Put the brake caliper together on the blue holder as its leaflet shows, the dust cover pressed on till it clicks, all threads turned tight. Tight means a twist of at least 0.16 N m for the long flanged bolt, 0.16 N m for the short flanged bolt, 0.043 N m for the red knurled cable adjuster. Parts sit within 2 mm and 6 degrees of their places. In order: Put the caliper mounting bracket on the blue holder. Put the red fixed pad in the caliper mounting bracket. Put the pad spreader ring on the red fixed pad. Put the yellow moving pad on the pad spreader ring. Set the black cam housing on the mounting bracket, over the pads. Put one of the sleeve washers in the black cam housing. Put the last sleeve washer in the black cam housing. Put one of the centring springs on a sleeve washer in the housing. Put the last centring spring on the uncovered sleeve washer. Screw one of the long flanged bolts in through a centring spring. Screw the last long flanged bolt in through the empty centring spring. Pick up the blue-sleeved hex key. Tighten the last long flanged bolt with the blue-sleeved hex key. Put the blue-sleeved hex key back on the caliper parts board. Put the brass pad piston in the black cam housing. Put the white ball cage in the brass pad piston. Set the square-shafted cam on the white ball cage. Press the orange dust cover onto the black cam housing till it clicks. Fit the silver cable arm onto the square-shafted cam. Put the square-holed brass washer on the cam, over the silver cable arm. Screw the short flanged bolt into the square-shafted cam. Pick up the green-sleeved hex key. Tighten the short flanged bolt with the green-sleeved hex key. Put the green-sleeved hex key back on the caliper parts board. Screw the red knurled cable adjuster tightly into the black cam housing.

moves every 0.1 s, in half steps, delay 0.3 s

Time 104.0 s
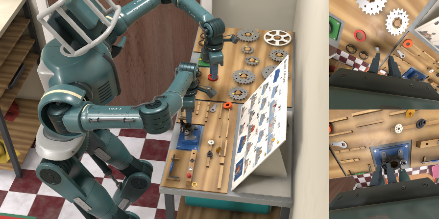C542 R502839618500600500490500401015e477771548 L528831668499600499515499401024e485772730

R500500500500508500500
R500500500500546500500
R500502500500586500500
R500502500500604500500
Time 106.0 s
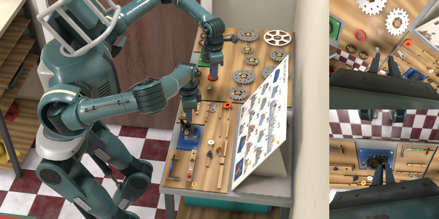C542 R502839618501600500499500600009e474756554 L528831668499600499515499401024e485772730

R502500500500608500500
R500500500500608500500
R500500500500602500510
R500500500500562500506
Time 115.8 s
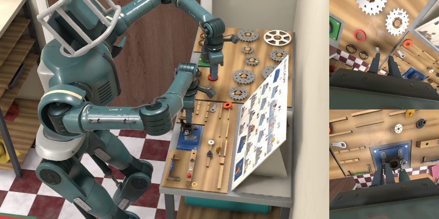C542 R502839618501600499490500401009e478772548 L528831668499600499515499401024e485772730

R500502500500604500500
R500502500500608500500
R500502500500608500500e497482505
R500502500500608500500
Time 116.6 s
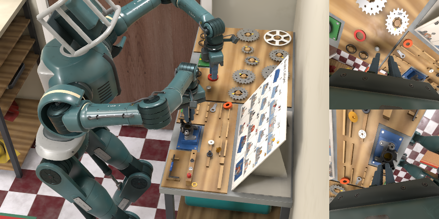C542 R502839618500600500405500470009e477767549 L528831668499600499515499401024e485772730

R500502500500608500500
R500502500500608500500
R500502500500608500500
R502500500500608500500e492474514
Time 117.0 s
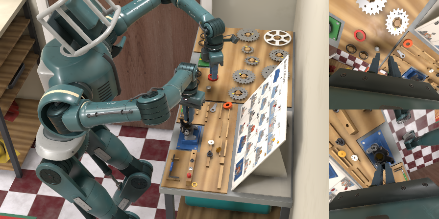C542 R502839618501600500414501551009e476763550 L528831668499600499515499401024e485771730

R502500500500608500500
R500500500500608500500
R500500500500608498500
R500500500500608500500
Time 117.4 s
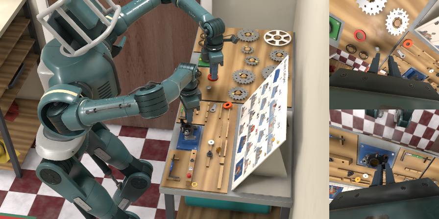C542 R502840618500600500479500598009e475758553 L528831668499600499515500401024e485772730

R502500500500608500500
R502500500500608500500e488468524
R500500500500608500500
R500500500500600500510
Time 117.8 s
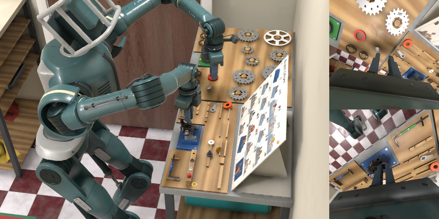C542 R501840618501600500557500582009e473753556 L528831668499600499515499401024e485772730

R500500498500562500506
R500500500500522500500
hold
R500500500500492500500
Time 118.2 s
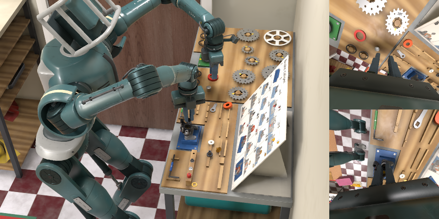C542 R502840618501600500599499515014e471747561 L528831668499600499515499401024e485772730

R500500500500452500500
R500498500500412500500
R500498500500396500500
R500500500498394500500
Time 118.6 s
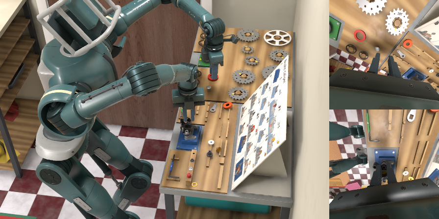C542 R502840618501600500600499508015e470746561 L528831668499600499515499401024e485772730

R500502500498392500500
R500500500500392500500
R500500500500392500500
R500500500500392500500
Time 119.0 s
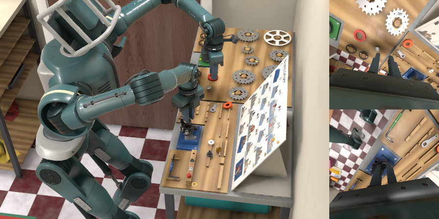C542 R502840618500600499569500573015e473752557 L528831668499600499515499401024e485772730

R500502500500392500500e506520487
R500502500500392500500
R500500500500392500500
R500500500500392500500
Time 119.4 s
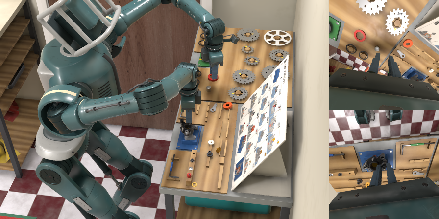C542 R502839618500600499493501600015e475758553 L528831668499600499515499401024e485772730

R500500500500392500500
R500500500500392500500e503516493
R500500500500392500500
R500500500500392500500
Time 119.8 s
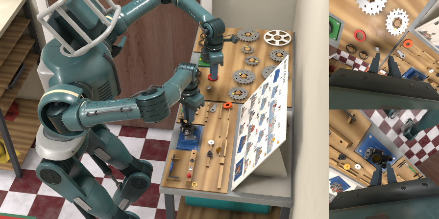C542 R502839618501600500422501562015e476763551 L528831668499600499515499401024e485771730

R500500500500392500500
R500502500500392500500
R500500500500392500500e502510500
R500500500498392500500
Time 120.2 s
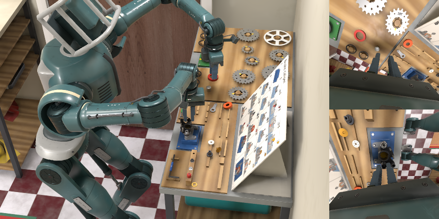C542 R502839618501600500401501485015e477767549 L528831668499600499515499401024e485772730

R500500500498390500500
R500500500500398500500
R500500500500438500500
hold
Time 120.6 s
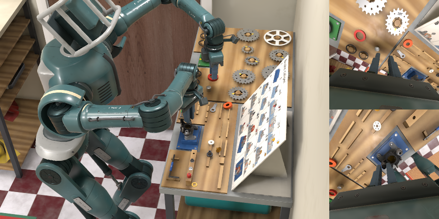C542 R502839618501600500444500417015e477770548 L528831668499600499515499401024e485772730

R500500500500498500500
hold
R500500500500500500485
hold
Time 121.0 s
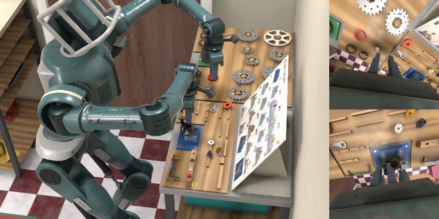C542 R502839618501600499490500401015e478772548 L528831668499600499515499401024e485772730

hold
hold
R500500500500508500500
R500500500500546500500
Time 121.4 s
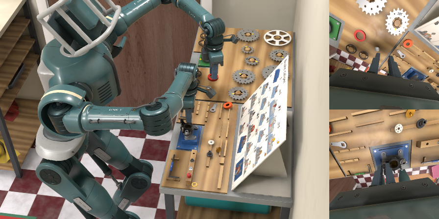C542 R502839618501600499490500401009e478772548 L528831668499600499515499401024e485772730

R500502500500586500500e499486504
R500502500500604500500
R500502500500608500500
R500502500500608500500
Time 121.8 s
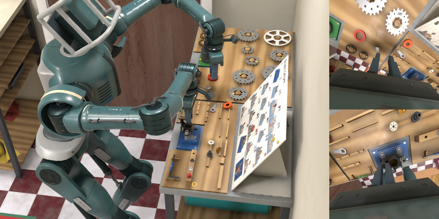C542 R502839618501600499466500406009e478772548 L528831668499600499515500401024e485772730

R500502500500608500500e497482505
R500502500500608500500
R500502500500608500500
R500502500500608498500
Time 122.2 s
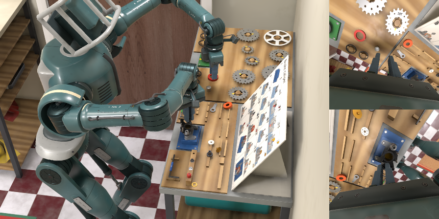C542 R502840618500600499408500461009e477769549 L528831668499600499515500401024e485772730

R500500500500610498500e495478507
R500500500502610500500
R500500500502608500500
R500500500500608500500e494476511
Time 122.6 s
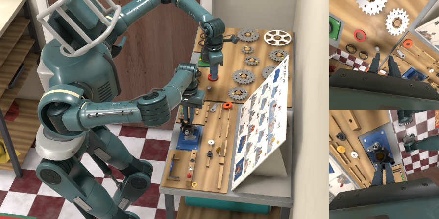C542 R502840618501600499409501541009e476765550 L528831668499600499515500401024e485772730

R500500500500608500500
R500500500500608500500
R500500500500610500500
R502500500500610500500e493472517
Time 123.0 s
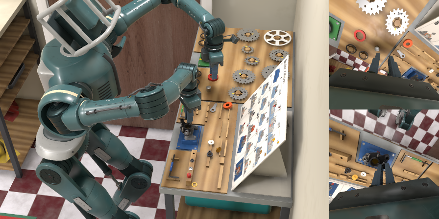C542 R502840618501600500468500595008e475760552 L528831668499600499515500401024e485772730

R502500500500610500500
R500500498500608500500
R498500500500608500500
R500500500500610500500
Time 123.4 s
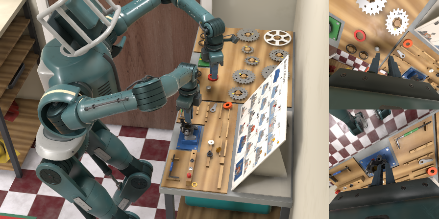C542 R502840618501600500548500587009e474755555 L528831668499600499515499401024e485771730

R500500500500602502510
R500500500500564502505
hold
hold
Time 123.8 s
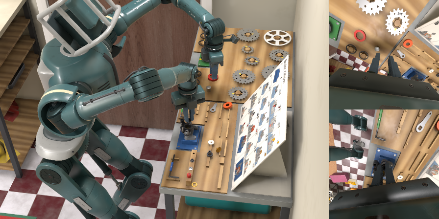C542 R502840618501600499597499524009e472749559 L528831668499600499515500401024e485771730

R500498500
R500490500
R500482500
R498486500
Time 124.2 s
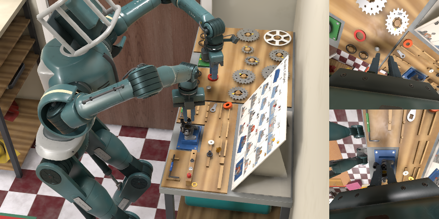C542 R502840618500600499600500506014e471748561 L528831668499600499515500401024e485771730

hold
hold
hold
R501486484500482500500
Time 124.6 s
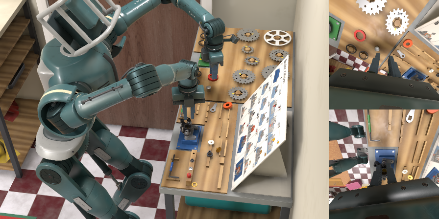C542 R501837618500600499600500506014e470747560 L528831668499600499515499401024e485771730

R502474467500460500505
R501482451500440500500
R501498439500424500500
R503504435500418500500e487518435
R502504433500418500500e483518438
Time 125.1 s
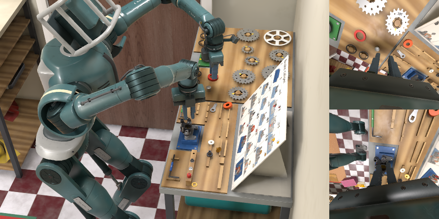C542 R502834615500600499598500521015e469746556 L528831668499600499515499401024e485771730

R500504433498416500500
R500504433498416500500
R503504435500416500500
R503506435500416500500
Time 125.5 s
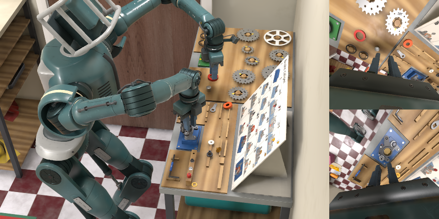C542 R502834600501600500569500572019e466750541 L528831668499600499515499401024e485772730

R500508433500416500500
R501514437500420500500
R500528453498442500500e487520474
R499540474498466500500
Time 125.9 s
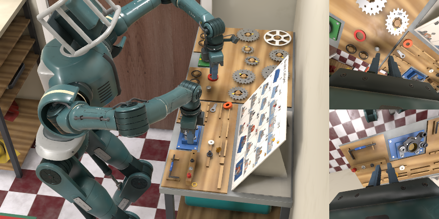C542 R503835586501600500512500599019e461756528 L528831668499600499515499401024e485772730

R500528490500484500500
hold
hold
hold
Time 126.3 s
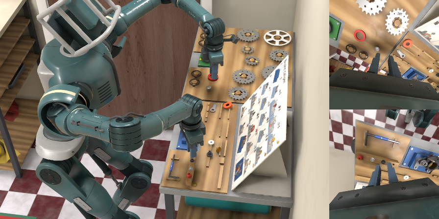C542 R503841576500600500467501595019e458761521 L528831668499600499515499401024e485772730

hold
hold
R502498500
hold
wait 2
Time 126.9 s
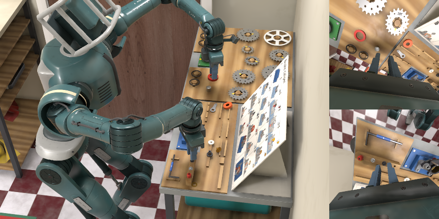C542 R503842575500600500466500594019e458762520 L528831668499600499515499401024e485772730

R500514500
R500526500498500500500
R500526500
R500518502
R500510500
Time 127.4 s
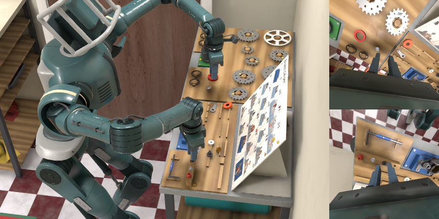C542 R503843575500600500466500594019e458762520 L528831668499600499515499401024e485772730

R500506500500500500481
hold
hold
hold
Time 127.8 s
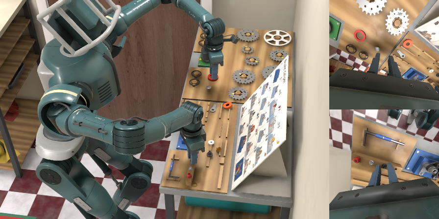C542 R503847575500600499466501594019e460764521 L528831668499600499515499401024e485772730

hold
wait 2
R500494500
R500490500
R500482500
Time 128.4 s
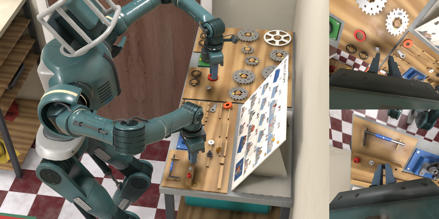C542 R503847575500600499466501594009e460764521 L528831668499600499515499401024e485772730

R500476500
R500476500
R500474500500498502500
R501456504500488502500
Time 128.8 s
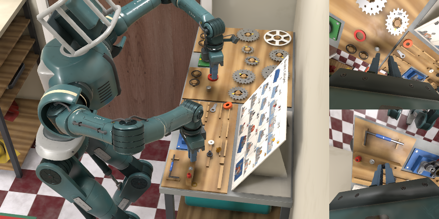C542 R503844575500600499466501594009e459764521 L528831668499600499515499401024e485772730

R499438508500474500500
R499446514500448500500
R498464521502424500500e501490508
R498480525502412502500
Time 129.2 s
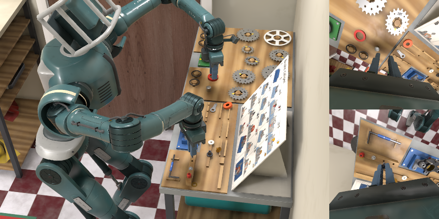C542 R503836576500600499459501591009e458761520 L528831668499600499515500401024e485772730

R496490525500410502500
R496496525500412500500
R496498525502412500500
R496500525502412500500e512508510
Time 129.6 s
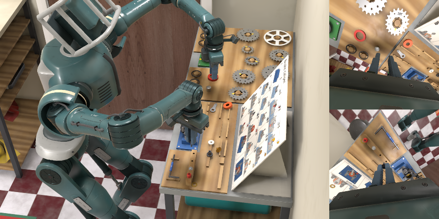C542 R503829581500600500416500554009e458759522 L528831668499600499515500401024e485772730

R498500523500412500500e512504512
R496498525500412500500e514508512
R496500525500412500500e514512512
R496500525502410500500e515512514
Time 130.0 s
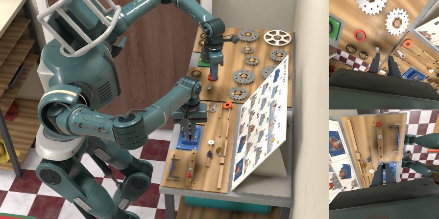C542 R502828586500600500401500490009e461761524 L528831668499600499515500401024e485772730

R498500523500410502500e514512512
R498498523500412500500e515510514
R496500525502412500500e513510514
R496500525502412502500
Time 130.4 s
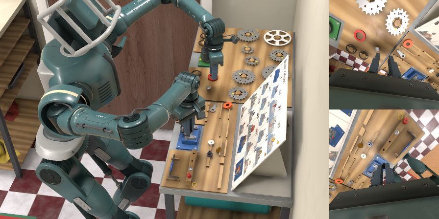C542 R501828591500600500429500429009e464763526 L528831668499600499515500401024e485772730

R498498525500412500500
R496498525500412500500
R496500523500410500500
R496502523500410500500e513506518
